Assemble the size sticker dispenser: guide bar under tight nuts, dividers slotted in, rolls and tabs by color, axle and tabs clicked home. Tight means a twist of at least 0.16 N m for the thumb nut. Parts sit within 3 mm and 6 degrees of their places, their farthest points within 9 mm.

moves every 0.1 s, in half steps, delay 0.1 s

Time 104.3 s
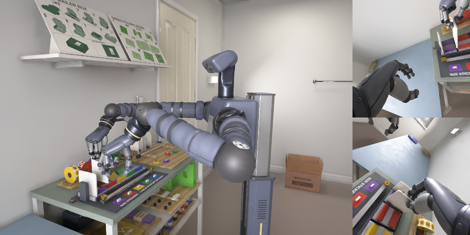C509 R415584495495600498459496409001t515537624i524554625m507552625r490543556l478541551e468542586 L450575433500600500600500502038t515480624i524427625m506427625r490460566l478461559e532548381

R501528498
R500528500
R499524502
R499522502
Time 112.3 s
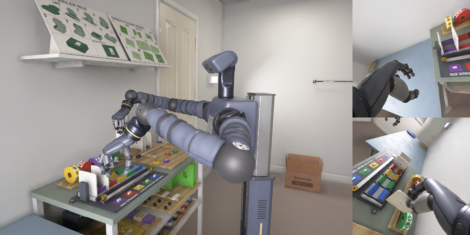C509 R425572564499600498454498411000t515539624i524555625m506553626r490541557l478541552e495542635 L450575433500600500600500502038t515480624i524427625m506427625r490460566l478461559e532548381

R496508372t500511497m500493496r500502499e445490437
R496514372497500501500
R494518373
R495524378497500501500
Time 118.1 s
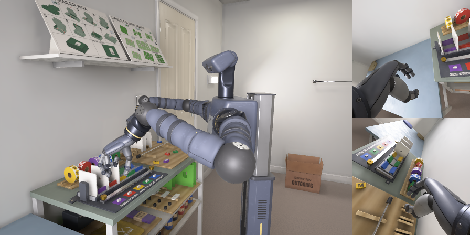C509 R437583606498600500445499417023t515528624i524566625m507567626r490540566l479539559e523544652 L450575433500600500600500502038t515480624i524427625m506427625r490460566l478461559e532548381

R519502633501508498500
R518504635501508498500
R521504633501506498500
R520506629500506500500
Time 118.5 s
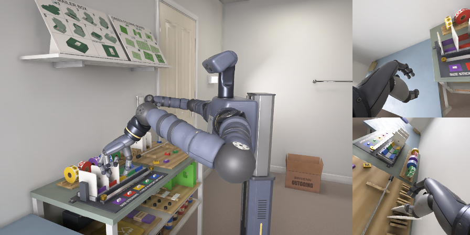C509 R442583635499600500440499420023t515528624i524566625m507567626r490540566l479539559e532544654 L450575433500600500600500502038t515480624i524427625m506427625r490460566l478461559e532548381

R518508622500508500500
R514512596
R510512565503504499500e490496499
R504508533
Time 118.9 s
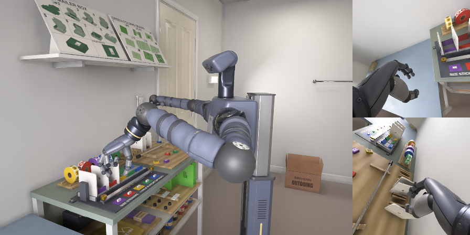C509 R446585660499600499436499423023t515528624i524566625m507567626r490540566l479539559e532545654 L450575433500600500600500502038t515480624i524427625m506427625r490460566l478461559e532548381

R502504513
R501504503
hold
hold
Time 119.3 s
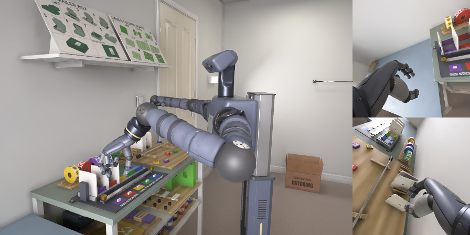C509 R447586665500600500435500424023t515528624i524566625m507567626r490540566l479539559e531544654 L450575433500600500600500502038t515480624i524427625m506427625r490460566l478461559e532547381

hold
R500500500
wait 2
R498516499t500503500i500496500m500495500
R497530501498500499500t500504500m500494500
R497536501i500496500m500494499
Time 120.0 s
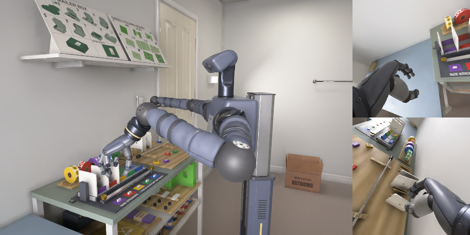C509 R446589665500600500435500424020t515529624i524564625m507564626r490540566l479539559e531544654 L450575433500600500600500502038t515480624i524427625m506427625r490460566l478461559e532547381

R499532502t500503500i500495500m500494499
R500520500t500503500m500495500
R502508501t500503500i500495500m500496500
Rt499503500i500495500m500495500
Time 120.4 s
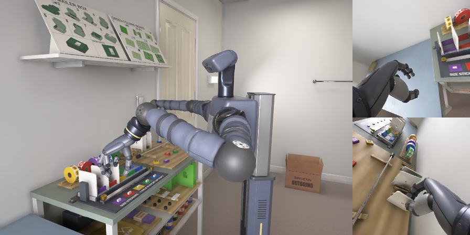C509 R446594665500600499435500424009t516533624i524559625m507557625r490540566l479539559e530546654 L450575433500600500600500502038t515480624i524427625m506427625r490460566l478461559e532547381

R500500500t499503500i500495500m500495500
Rt500504500i500495500m500496500
Rt500501500i500499500m500499500
R500496500t501505498i499499499m499498498
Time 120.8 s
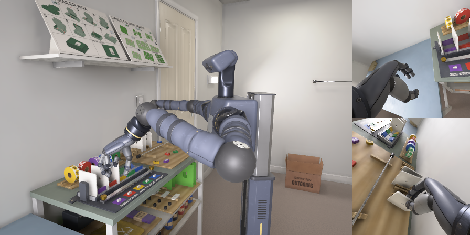C509 R446594665500600500435500424002t515535625i524553626m507553626r490540566l479539559e530546654 L450575433500600500600500502038t515480624i524427625m506427625r490460566l478461559e532547381

R500478500t501509497i499497498m499496497r500500497l500500497
R501452498t501511496i499496498m499495497l501500497
R501418490t501509497i499495498r500500497
R499390478t501510497r500500497l501501498
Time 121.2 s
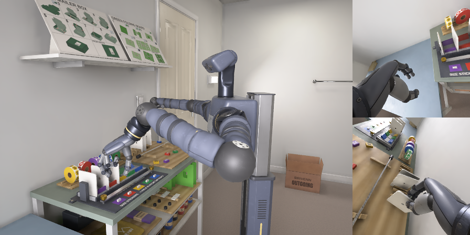C509 R446590665500600499435499424001t515537624i524554625m506552625r490540563l479539557e530545654 L450575433500600500600500502038t515480624i524427625m506427625r490460566l478461559e532547381

R494384454500498500500t500509497l501501498
R491394427500496500500r500500497l500500498
R488418399500494500500r500500497l500500498e494482498 Le498500499
R488444380498494499500e494488498
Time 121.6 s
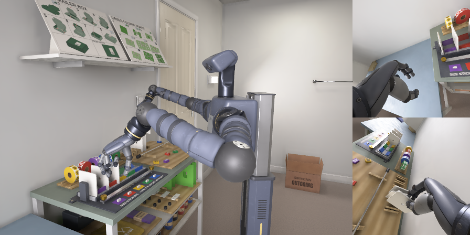C509 R445564653499600500437499422001t515537624i524554625m506552625r490540560l479540554e529541653 L450575433500600500600500502038t515480624i524427625m506427625r490460566l478461559e532547381

R486470371498494499500r500501498l500501498e491494497
R486488367497494501500e489496496
R484498364497494501500
R484502364497494501500r499501499l500501499
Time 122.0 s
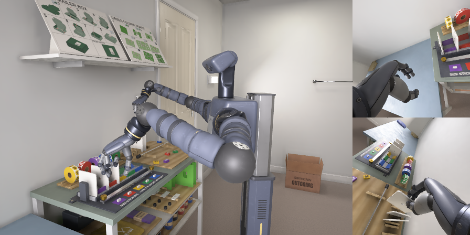C509 R442558625499600499440499420001t515537624i524554625m506552625r490541557l479541552e527539653 L450575433500600500600500502038t515480624i524427625m506427625r490460566l478461559e532548381

R484504364497494501500
R486506367497494501500
R486506367497492501500r500502499
R484508366497492501500e440492471
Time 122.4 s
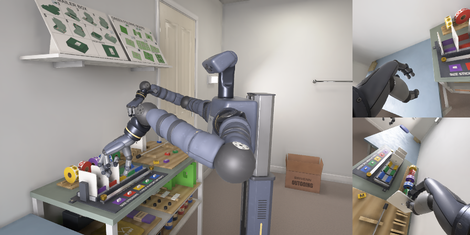C509 R438559596499600498444498417001t515537624i524554625m506552625r490542557l478542551e518539650 L450575433500600500600500502038t515480624i524427625m506427625r490460566l478461559e532548381

R484512364497494501500e436492466
R486514367497494501500e430494457
R486518367497494501500e428494451
R485522368497494501500e428494444
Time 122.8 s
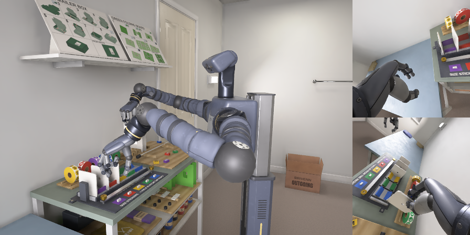C509 R435562567499600497449497414001t515537624i524554625m506552625r490543556l478542551e504538642 L450575433500600500600500502038t515480624i524427625m506427625r490460566l478461559e532548381

R487530369497494501500e427500435
R486538373497494501500e432506433
R487552382e437514430
R488562397499496502500e448520436
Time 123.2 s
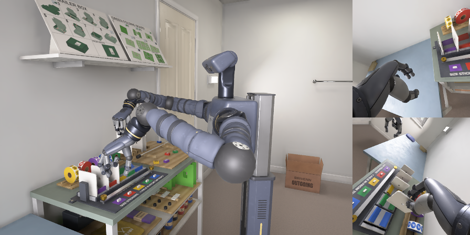C509 R432569539499600496453496412001t515537624i524554625m506552625r490543556l478542551e488537629 L450575433500600500600500502038t515480624i524427625m506427625r490460566l478461559e532548381

R493564432499496502500e469524460
R497556465e485524480
R497536491497500501500e496518494
R498518499e500510500
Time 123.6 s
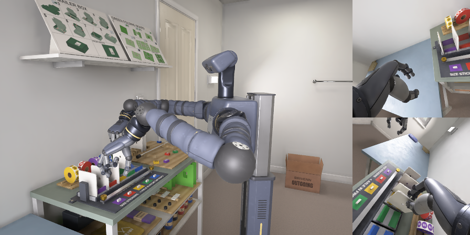C509 R431582525498600496455496411001t515537624i524553625m506552625r490543556l478542551e481542619 L450575433500600500600500502038t515480624i524427625m506427625r490460566l478461559e532548381

hold
hold
R500500500
hold
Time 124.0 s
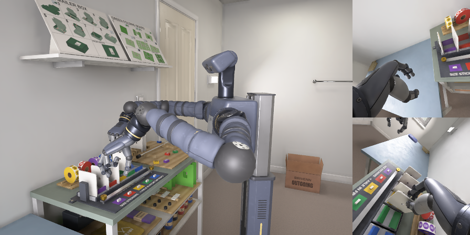C509 R430583525498600495454495411001t515537624i524553625m506552625r490543556l478542551e481543619 L450575433500600500600500502038t515480624i524427625m506427625r490460566l478461559e532548381

hold
hold
R502504501502494501500
R502510501504488501500t499509497
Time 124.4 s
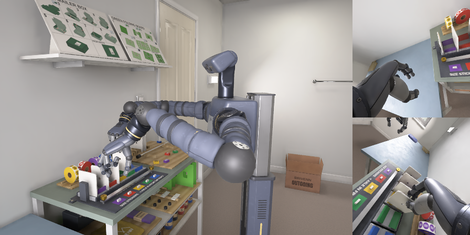C509 R430584525498600495455495411001t515537624i524553625m506552625r490543556l478542551e481543619 L450575433500600500600500502038t515480624i524427625m506427625r490460566l478461559e532548381

R500520500502490501500
R499528502
R499530502
R502524501
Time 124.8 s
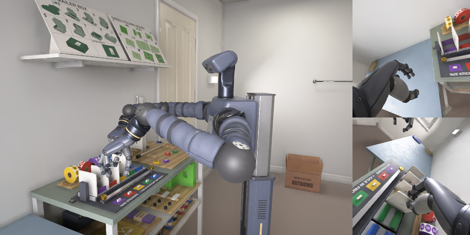C509 R430589526498600496460496409001t514537624i524553625m506553625r490543556l478542551e480546618 L450575433500600500600500502038t515480624i524427625m506427625r490460566l478461559e532548381

R503522499
R500522500
R500522500
R500518500
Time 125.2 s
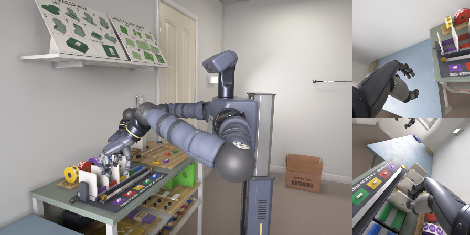C509 R430593526498600496460496409001t514537624i524553625m506553625r490543556l478542551e480548618 L450575433500600500600500502038t515480624i524427625m506427625r490460566l478461559e532548381

R500512500
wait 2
Rt500507498i499497499m500496499
R500498500t500502500i500499500m500499500
Rt500499500i500501500m500501500
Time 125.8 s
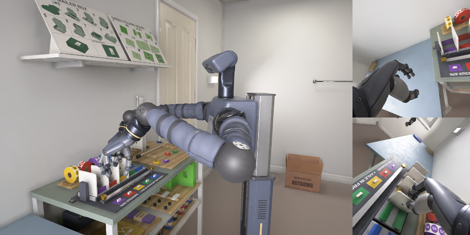C509 R430595525498600496460495409001t514537624i524553625m506553625r490543556l478542551e480550618 L450575433500600500600500502038t515480624i524427625m506427625r490460566l478461559e532548381

R500496500t500498500i500502500m500502500
R502490501t500497500i500503500m500503500
R502482501t500496500i500504500m500504500
R500474500t500496500i500507500m500508500r500498503l501498502
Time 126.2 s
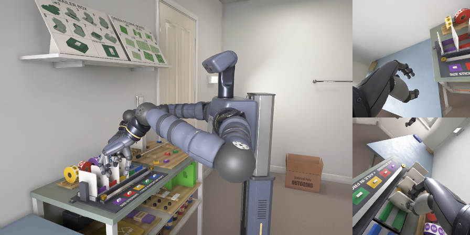C509 R431594526498600496460496409005t514535624i524556625m506555625r490543556l478542551e481549618 L450575433500600500600500502038t515480624i524427625m506427625r490460566l478461559e532548381

R500470500i500506500m500507500r500497504l500499503e498476499
R500478500m500505500r500500505l500498506e497482497
Rt501499500i500502500r500499503l500500504
Rr500500502l500500502
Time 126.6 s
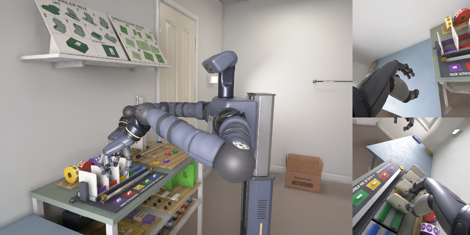C509 R431589526497600496460495409016t514531624i524562625m506562625r490541559l478540554e480546618 L450575433500600500600500502038t515480624i524427625m506427625r490460566l478461559e532548381

Rr500500502l500500502
R501498504i500501500r500500504l501499503
R502492518t500504499i500499499m500498499l501499502
R502486539t500501500i500498500m500499500
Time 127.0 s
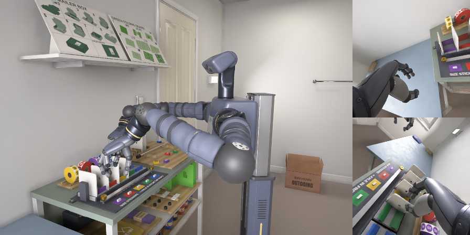C509 R431589526498600496460496409018t515530624i524564625m506563625r490541564l478540558e480546618 L450575433500600500600500502038t515480624i524427625m506427625r490460566l478461559e532548381

R503486573500498500500t500503500i500499500m500499500
R506490601t500505499i499498500m500497499r500500498l500500498
R509492619503498499500t501510497i499496499m500495498r500500497l501500497e561498569
R509492625503498499500t500499500i500501500m501500500r500500501l500500501e565498564
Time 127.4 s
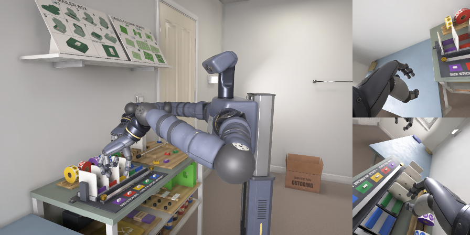C509 R431586540498600496460495408012t515534624i524562625m506562625r490541565l479539559e488546628 L450575433500600500600500502038t515480624i524427625m506427625r490460566l478461559e532548381

R506494627t499494502i501501501l500500502e565500558
R506498627503498499500t499493502e565500551
R505498628503496499500m500501501e563502544
R505498628e556500536
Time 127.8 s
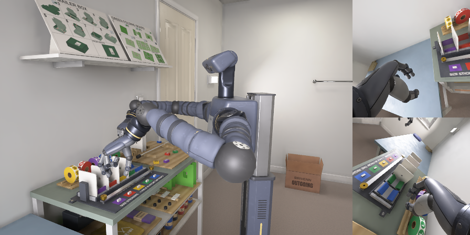C509 R433585567498600498462497408014t515533624i524562625m507561625r490541566l478539559e502546641 L450575433500600500600500502038t515480624i524427625m506427625r490460566l478461559e532548381

R507500629501498498500e551500530
R508500627503498499500e545500523
R508500627503498499500e542498520
R506502627503496499500e531494515
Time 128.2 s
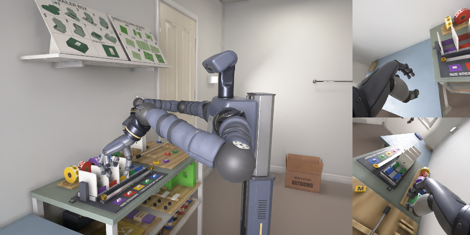C509 R434585595498600498464498407015t515532624i524562625m507562625r490541566l478539559e514546648 L450575433500600500600500502038t515480624i524427625m506427625r490460566l478461559e532547381

R506502627
R506500627503498499500
R507502623503498499500
R507502612
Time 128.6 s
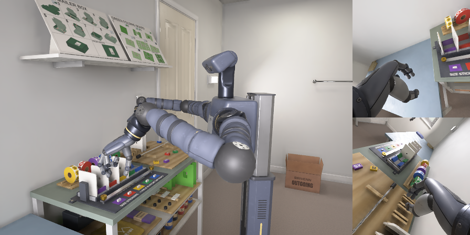C509 R436585623499600499465499406015t515532624i524562625m507562625r490541566l478539559e519546650 L450575433500600500600500502038t515480624i524427625m506427625r490460566l478461559e532548381

R505502586503498499500
R502500558
R500500532
R499500515
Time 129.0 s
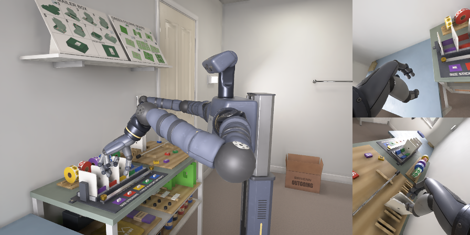C509 R437585642499600499467499406015t515532624i524562625m507562625r490541566l478539559e518546650 L450575433500600500600500502038t515480624i524427625m506427625r490460566l478461559e532548381

R501500504
hold
hold
R500500500
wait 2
R501504504491502503500
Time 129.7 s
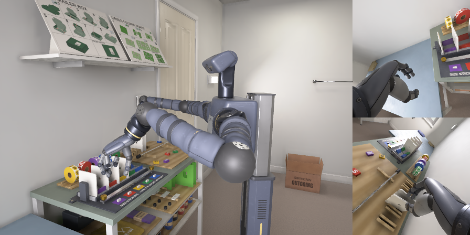C509 R437586644500600500467500406015t515532624i524562625m507562625r490541566l478539559e517546649 L450575433500600500600500502038t515480624i524427625m506427625r490460566l478461559e532548381

R501510509483504507500
R502518513478504509500
R501524511480504508500
R501524504488502504500
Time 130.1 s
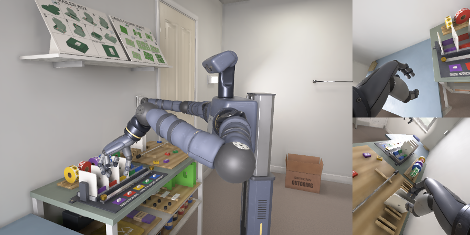C509 R437588645495599490465489407015t515532624i524562625m507562625r490541566l478539559e518547650 L450575433500600500600500502038t515480624i524427625m506427625r490460566l478461559e532548381

R500518500
R501510498
R502504501
R503502509
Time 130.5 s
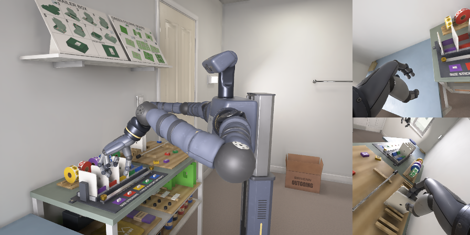C509 R437592645493599484464483408015t515532624i524562625m507562625r490541566l478539559e519549650 L450575433500600500600500502038t515480624i524427625m506427625r490460566l478461559e532548381

R505500516
R504504512
R503506505
R502510501e502496501
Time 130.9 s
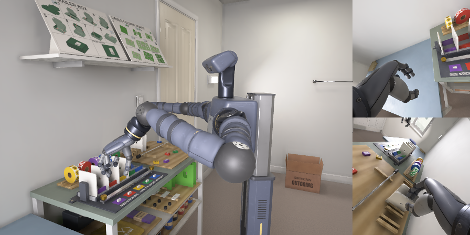C509 R438592648493599485464483408015t515532624i524562625m507562625r490541566l478539559e518549650 L450575433500600500600500502038t515480624i524427625m506427625r490460566l478461559e532548381

R501512498
R500508500
hold
hold
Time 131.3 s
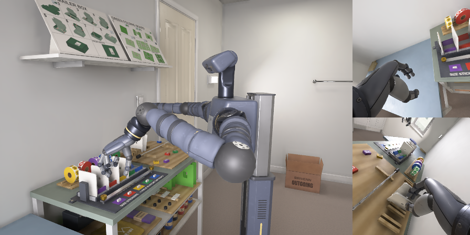C509 R438594648493599485464483408015t515532624i524562625m507562625r490541566l478539559e518549650 L450575433500600500600500502038t515480624i524427625m506427625r490460566l478461559e532548381

hold
Rt500504500i500495500m500495500
hold
Rt500504500i500494500m500495500
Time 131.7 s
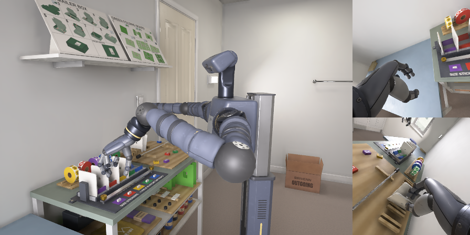C509 R438594648493599485464483408013t515532624i524561626m507561625r490541566l478539559e518549650 L450575433500600500600500502038t515480624i524427625m506427625r490460566l478461559e532548381

Rt500504500i500494500m500494500
Rt500504500i500494500m500495500
Rt500502500m500495499
Rt501504499i499498499m499499499
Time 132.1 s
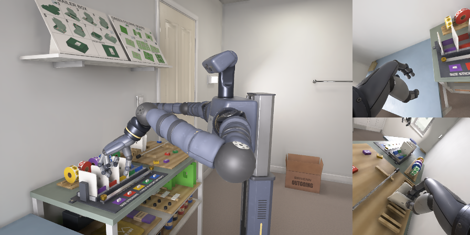C509 R438594648493599485464483408002t515536625i524554626m507554626r490541566l478539559e518549650 L450575433500600500600500502038t515480624i524427625m506427625r490460566l478461559e532548381

Rt501509497i498497498m499498498r500500498l501500498
Rt501513495i498496497m499496497r500500497
Rt501511496r500500497l501500497
Rt502511497i499493498m500494498r500500497
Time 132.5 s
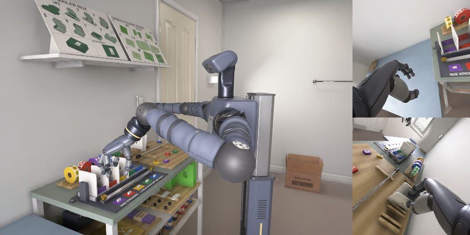C509 R438594648493599485464483408001t515537624i524553626m506554625r490541565l479539558e518549650 L450575433500600500600500502038t515480624i524427625m506427625r490460566l478461559e532548381

Rr500500497l501500497
Rr500500497
hold
Rt501512496r500501497l500500498
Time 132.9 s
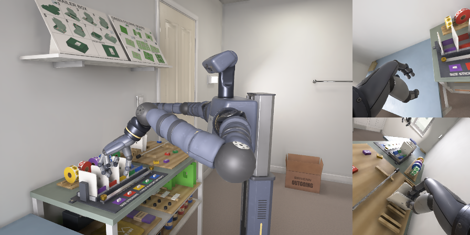C509 R438594648493599485464483408001t515537624i524553626m507553626r490540560l479539555e518549650 L450575433500600500600500502038t515480624i524427625m506427625r490460566l478461559e532548381

R500490500
R500470500
R501438498m499494497r499501498l500501499
R500404494
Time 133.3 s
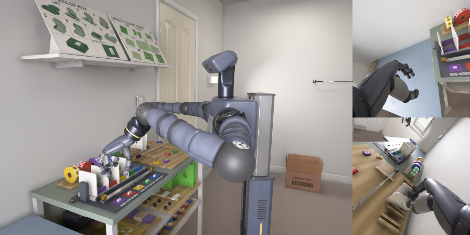C509 R438592648493599485464483408000t515538624i524553626m507553626r490541558l479539553e518548650 L450575433500600500600500502038t515480624i524427625m506427625r490460566l478461559e532548381

R501382484
R500376468r500501499l500501499
R500384449501502498500e499464497
R500398424
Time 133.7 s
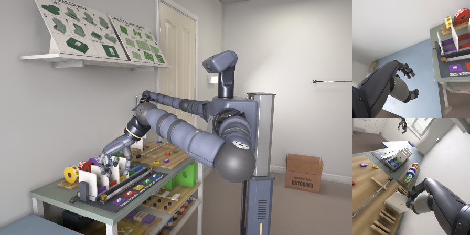C509 R438569645493599485464483408000t515538624i524553626m506553626r490542556l478540552e518543650 L450575433500600500600500502038t515480624i524427625m506427625r490460566l478461559e532548381

R501426401503504499500
R501458382504504499500
R501482372503504499500
R500496367501502498500
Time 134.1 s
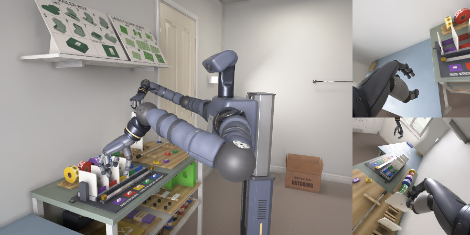C509 R438553628494599487462486409000t515538624i524553626m506553626r490542556l478541551e519539650 L450575433500600500600500502038t515480624i524427625m506427625r490460566l478461559e532547381

R498504367503502499500e484498492
R500508367503504499500e476494490
R500512369503504497500e467492485 Le498504499
R500516369501504498500e457490477
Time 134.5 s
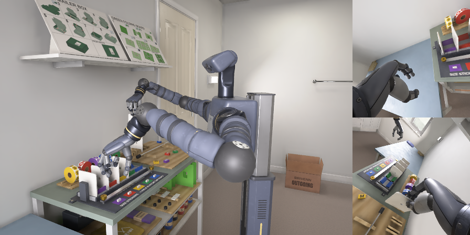C509 R438552596495599490460489409000t515538624i524553626m506553626r490542556l478541551e515538649 L450575433500600500600500502038t515480624i524427625m506427625r490460566l478461559e532547381

R500522369503504499500
R501528372503504499500
R502540376503504499500
R500550380503504499500
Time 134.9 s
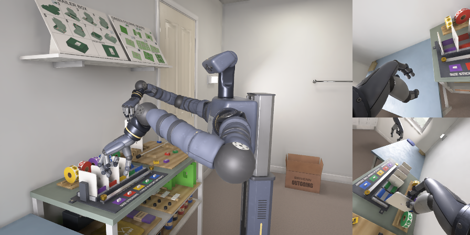C509 R438557568496600493457492410000t515538624i524553626m506553626r490542556l478541551e505537643 L450575433500600500600500502038t515480624i524427625m506427625r490460566l478461559e532548381

R500566392e448506459
R500584413501502498500e459512465
R501584441e472522476
R502570469
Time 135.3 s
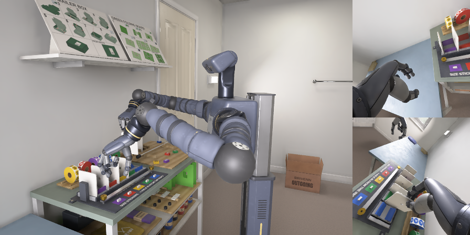C509 R438571545498600495455494411000t515538624i524553626m506553626r490542556l478541551e493539634 L450575433500600500600500502038t515480624i524427625m506427625r490460566l478461559e532548381

R501546490
R500526500
R499510502
hold
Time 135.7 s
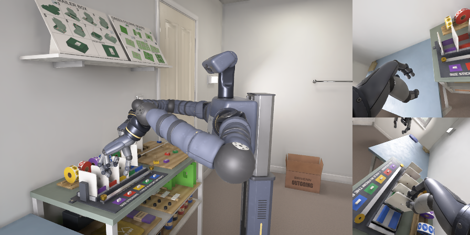C509 R438582541498600495455494411000t515538624i524553626m506553626r490542556l478541551e491543632 L450575433500600500600500502038t515480624i524427625m506427625r490460566l478461559e532548381

hold
hold
hold
hold
R500504500503504503500
